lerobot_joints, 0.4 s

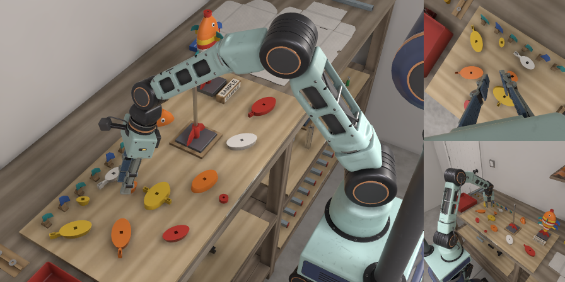R joints -21 29 -9 101 25 38 -53, 569 185 117, 21 24 -95, 75 -66 0, 31. Torso joints 354. Base. Camera -76 821 1121, 37 -61 -70, -85 -52 0
{"j1.pos": -20.9, "j2.pos": 28.9, "j3.pos": -9.3, "j4.pos": 100.9, "j5.pos": 25.4, "j6.pos": 37.8, "j7.pos": -53.5, "grip.pos": 23, "t1.pos": 353.5, "forward.pos": 0.0, "left.pos": 0.0, "turn_left.pos": 0.0}

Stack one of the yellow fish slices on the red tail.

{"j1.pos": -25.3, "j2.pos": 40.9, "j3.pos": -12.3, "j4.pos": 85.8, "j5.pos": 24.9, "j6.pos": 38.2, "j7.pos": -39.5, "grip.pos": 23, "t1.pos": 353.5, "forward.pos": -0.1, "left.pos": 0.1, "turn_left.pos": 0.0}
